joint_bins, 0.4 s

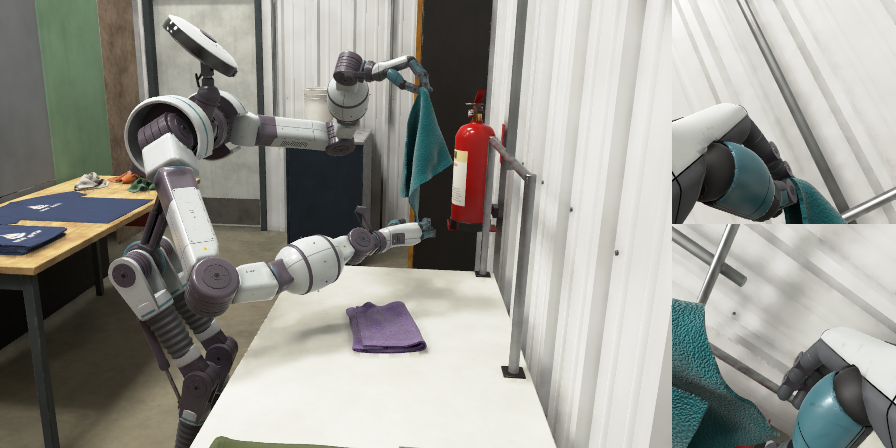R joints 53 40 -49 107 5 -8 133, 747 4 1023, 19 98 0, 98 -19 0, 50, tips 21 23 153, 30 93 155, 6 94 154. L joints 99 37 -47 122 23 -81 60, 759 68 1418, 71 -18 -68, -69 0 -73, 0, tips 30 -58 152, 30 -74 158, 7 -53 149. Torso joints 487. Base. Camera 756 -1805 1502, -13 96 -26, 99 14 0

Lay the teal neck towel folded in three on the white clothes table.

129 114 129 125 125 117 123 107 128 128 128 128 128 128 128 128 128 128 128 128 128 128 128 128 0 128 128 128 128 128 128 128 128 128 128 128 128 128
